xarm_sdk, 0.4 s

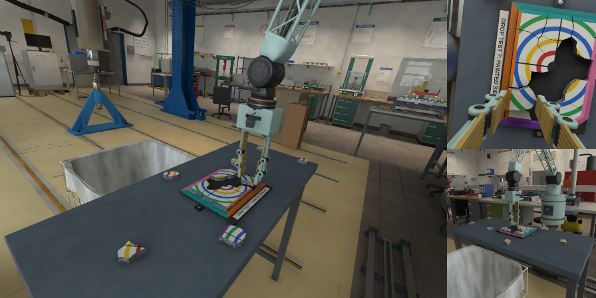R 719 -19 915, 0 0 -100, 100 3 0, 54. Camera 423 563 1258, 54 -75 -37, -78 -62 9
arm.set_servo_cartesian([719.2, -19.2, 914.5, 179.9, 0.0, 91.5])
arm.set_gripper_position(263)

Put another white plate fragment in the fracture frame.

arm.set_servo_cartesian([719.6, -19.2, 906.1, 179.9, 0.0, 91.5])
arm.set_gripper_position(218)
